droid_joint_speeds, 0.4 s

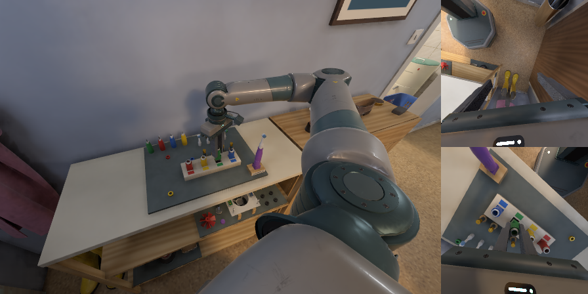R joints 86 71 -91 123 -94 87 -134, 474 -391 91, 0 0 -100, -10 99 0, 24. L joints -17 118 17 113 114 -78 29, 470 479 257, 0 0 -100, 0 100 0, 128. Torso joints 709. Base. Head -44 44. Camera 113 -57 598, 51 -50 -70, -70 -72 0

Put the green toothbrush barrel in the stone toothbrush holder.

[-0.01, 0.00, -0.01, 0.01, -0.02, -0.01, 0.00, 1.00, 0.00, 0.00, 0.00, 0.00, 0.00, 0.00, 0.00, 0.00, 0.000, 0.000, 0.000, 0.000, 0.00, 0.00]
